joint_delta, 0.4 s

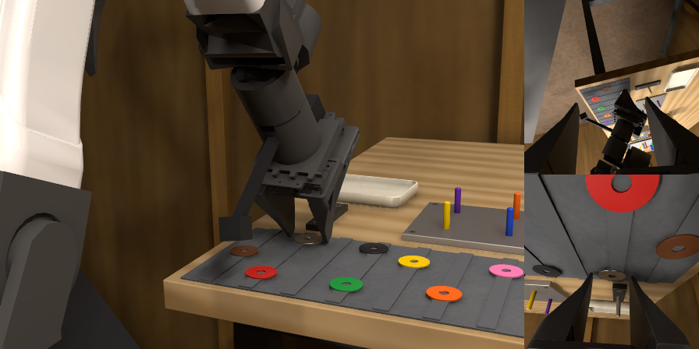R joints 39 23 116 3 96 7, 411 -30 16, 53 31 -79, -51 86 -1, 42. L joints 45 -37 127 57 92 -14, 214 166 182, 40 -37 -84, 82 54 16, 75. Camera 53 -624 249, 45 86 -24, 88 -47 -3

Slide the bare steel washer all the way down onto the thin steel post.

R501500508481499501489
